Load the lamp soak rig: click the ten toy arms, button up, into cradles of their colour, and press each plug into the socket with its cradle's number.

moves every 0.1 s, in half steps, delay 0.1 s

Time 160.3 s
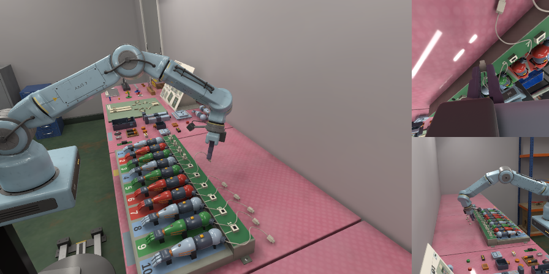C526 R500607440475593473494471404011e440523449

R479498498508480528500
R479500498509480527500
R480500497511482529500
R480498497509482530500
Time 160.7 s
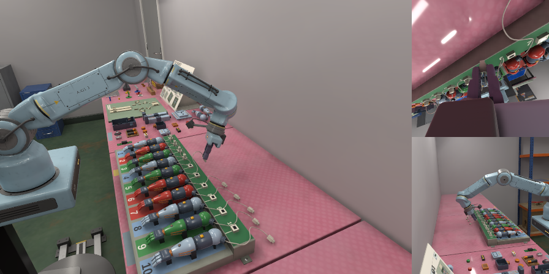C526 R496607440460588475514479403011e443526445

R480498497508482528500
R480498497508482528500
R480498497508482528500
R483500497508482526500
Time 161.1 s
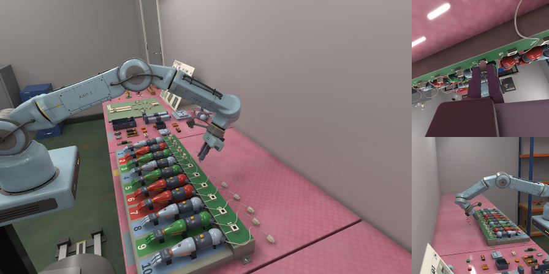C526 R491606439445580474530490405011e445532443

R486498497507486519500
R492498497504492513500
R497498500
R500500500500500503500
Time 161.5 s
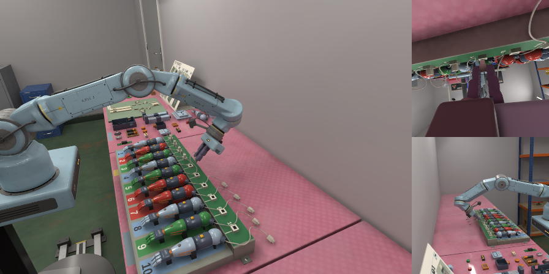C526 R488606439436572472541501409011e447536443

hold
hold
R492502497
R485502493
